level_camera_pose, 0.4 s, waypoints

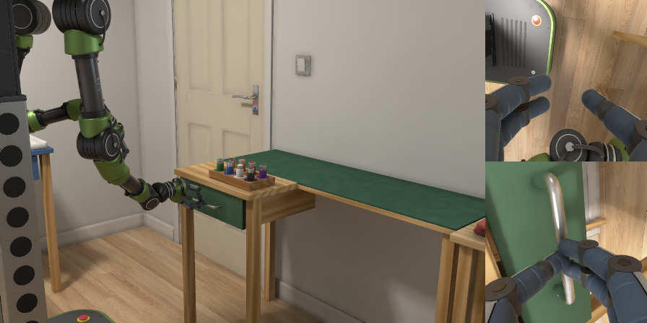R -164 632 1915, 63 56 53, -45 83 -34, 0, tips 0 -6 144, 12 2 146, -12 3 146. L -474 475 1888, 1 100 0, 72 -1 69, 29, tips 0 24 146, 12 -22 147, -12 -22 147. Base. Camera 1337, 0 24 97, 100 0 0
R459658729563556553455583466000t500500500i500500500m500500500 L382619722501600500572499569029t500500500i500500500m500500500 B500500500

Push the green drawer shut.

R459658729564556553455583466000t500503499i500497499m500497499 Lt500501500
